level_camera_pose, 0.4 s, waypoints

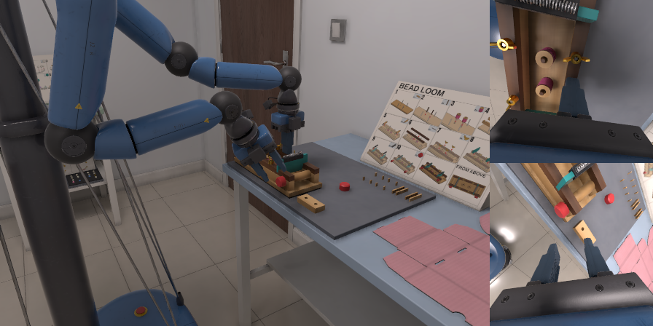R 64 393 876, 50 82 27, 85 -53 1, 42. L 126 427 1115, 0 100 0, 86 0 51, 0. Base. Camera 515, -1 39 92, 100 2 0
R516598469550582527585447501042 L531607529500600500586500551000 B500500500

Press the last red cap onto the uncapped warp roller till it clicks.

R522594464539587532586454521042 L531611529500600500586500551000
